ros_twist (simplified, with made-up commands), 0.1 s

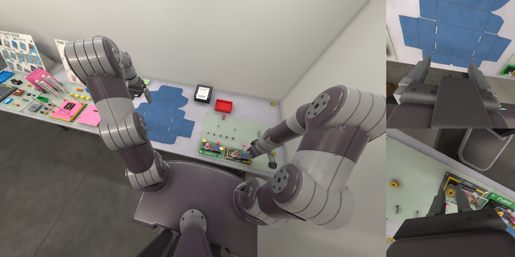R 293 -237 74, -2 1 -100, -58 81 2, 28. L 417 417 212, 0 0 -100, 0 -100 0, 94. Base. Camera 6 17 751, 48 12 -87, 24 -97 0

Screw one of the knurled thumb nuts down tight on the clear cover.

right_twist: {linear: {x: -0.001, y: 0.003, z: 0.004}, angular: {x: -0.05, y: -0.03, z: 2.03}}
right_gripper: {position: 0.028}
left_twist: {linear: {x: 0.000, y: 0.000, z: 0.000}, angular: {x: 0.00, y: 0.00, z: 0.00}}
left_gripper: {position: 0.094}
cmd_vel: {linear: {x: 0.000, y: 0.000}, angular: {z: 0.00}}
